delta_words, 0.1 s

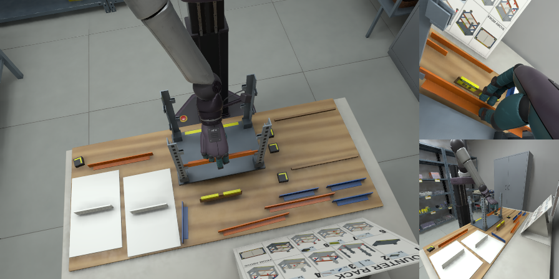R -11 848 389, 0 100 -4, 14 -4 -99, 7, tips 15 36 125, 24 57 126, 7 59 125, -10 43 56, -22 41 51. Base. Camera 992, -5 88 47, 100 5 0

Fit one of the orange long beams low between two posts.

R right 1 down 1 open 9t500496499i500505499m500504499r500499505l501498505
